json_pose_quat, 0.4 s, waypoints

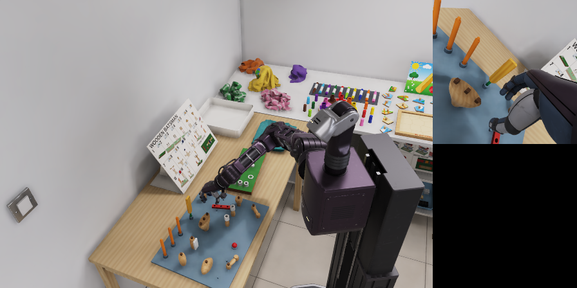R 422 -331 130, 0 0 -100, 90 -44 0, 40, tips 13 13 104, 20 66 105, 6 66 105, -8 34 55, -18 33 50. Base. Camera 392 758 1335, -1 -77 -63, -99 8 -8
{"arm": {"position": [0.422, -0.331, 0.130], "rotation": [0.001, 0.848, 0.530, 0.000], "gripper": 0.040, "thumb": [0.013, 0.013, 0.104], "index": [0.020, 0.066, 0.105], "middle": [0.006, 0.066, 0.105], "ring": [-0.008, 0.034, 0.055], "little": [-0.018, 0.033, 0.050]}, "base": [0.000, 0.000, 0.000]}

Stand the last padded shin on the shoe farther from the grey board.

{"arm": {"position": [0.508, -0.199, 0.099], "rotation": [-0.002, 0.871, 0.492, -0.003], "little": [-0.018, 0.033, 0.049]}}
